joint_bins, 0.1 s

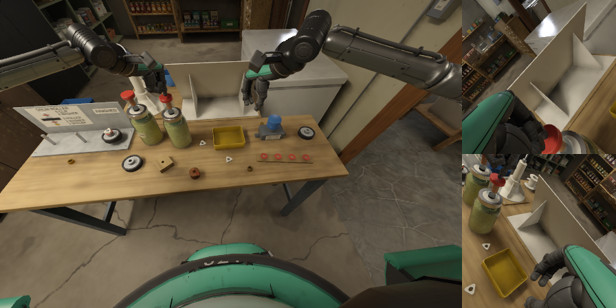R joints 92 54 -81 112 71 -65 34, 516 -120 264, 0 1 -100, 89 45 0, 21, tips 15 29 124, 24 65 126, 6 65 125, -10 40 66, -21 39 59. L joints 94 52 -88 96 69 -49 30, 617 169 253, 14 -5 -99, -92 35 -15, 0, tips 21 -44 80, 18 -48 124, 6 -44 75, -10 -40 66, -22 -39 60. Torso joints 270. Base. Camera 119 -8 555, 59 -7 -81, -10 -99 1

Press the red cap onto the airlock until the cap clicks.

128 128 128 128 128 128 128 57 128 128 128 128 128 128 128 128 128 128 128 128 128 128 128 127 128 128 127 127 129 128 0 128 128 128 127 128 128 128 128 128 128 128 128 128 128 128 128 128 128 128
